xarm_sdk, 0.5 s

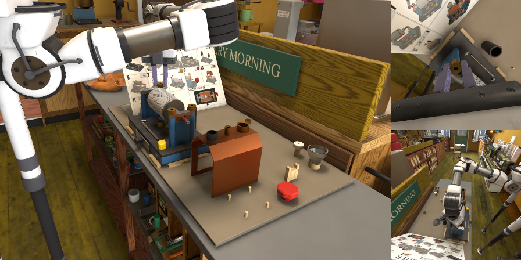R 514 377 173, 0 0 -100, 96 -29 0, 22. Base. Camera 395 -601 494, 22 86 -46, 97 -24 2
arm.set_servo_cartesian([514.1, 377.2, 173.4, 179.9, -0.3, 73.1])
arm.set_gripper_position(173)
base.move(0.0, 0.0, 0.0)

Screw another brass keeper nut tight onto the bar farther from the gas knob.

arm.set_servo_cartesian([513.9, 377.2, 173.4, 179.9, -0.2, 71.9])
arm.set_gripper_position(281)
base.move(-0.1, 0.0, 0.0)
